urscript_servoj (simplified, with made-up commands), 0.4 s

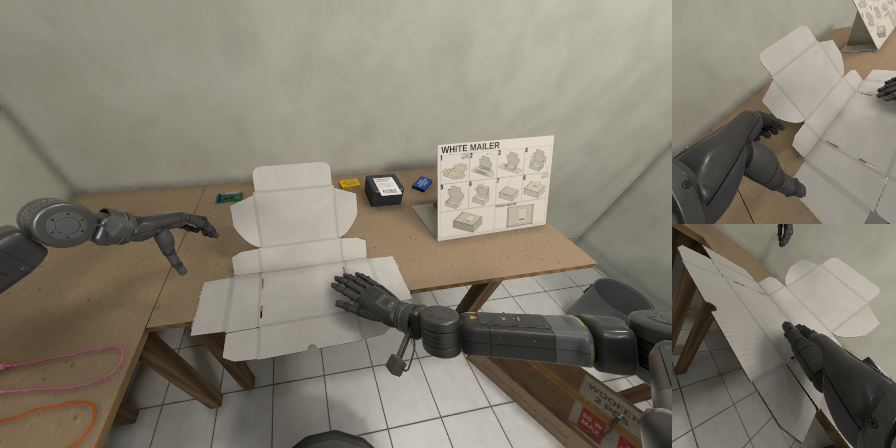R joints 50 62 -87 124 -7 -32 71, 405 -133 762, 30 21 -93, 75 55 36, 30, tips 56 103 76, 27 143 97, 5 151 104, -18 142 101, -39 123 85. L joints 70 61 -62 99 91 -53 8, 529 228 933, -4 -30 -95, -88 47 -11, 90, tips 15 6 125, 21 -99 125, 4 -100 126, -12 -100 121, -27 -96 106. Torso joints 254. Base. Head -10 38. Camera 115 -15 1349, 73 -13 -67, -17 -99 1
right: servoj([0.8663, 1.0763, -1.5258, 2.1580, -0.1260, -0.5557, 1.2446])
right: rq_move(176)
right: set_thumb([0.056, 0.103, 0.076])
right: set_index([0.027, 0.143, 0.097])
right: set_middle([0.005, 0.151, 0.104])
right: set_ring([-0.018, 0.142, 0.101])
right: set_little([-0.039, 0.123, 0.085])
left: servoj([1.2168, 1.0690, -1.0866, 1.7302, 1.5842, -0.9185, 0.1349])
left: rq_move(15)
left: set_thumb([0.015, 0.006, 0.125])
left: set_index([0.021, -0.099, 0.125])
left: set_middle([0.004, -0.100, 0.126])
left: set_ring([-0.012, -0.100, 0.121])
left: set_little([-0.027, -0.096, 0.106])
set_torso([0.254])
set_base([0.000, 0.000, 0.0000])
set_head([-0.1701, 0.6594])

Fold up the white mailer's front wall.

right: servoj([0.7749, 1.0885, -1.4579, 2.3561, -0.3237, -0.6101, 1.3149])
right: set_thumb([0.056, 0.103, 0.075])
right: set_index([0.027, 0.144, 0.097])
right: set_middle([0.005, 0.153, 0.103])
right: set_ring([-0.017, 0.145, 0.098])
left: servoj([1.0986, 1.1339, -1.1453, 1.9071, 1.5859, -0.8304, -0.3226])
left: rq_move(16)
left: set_little([-0.028, -0.099, 0.105])
set_base([0.000, 0.000, -0.0005])
set_head([-0.1690, 0.6592])
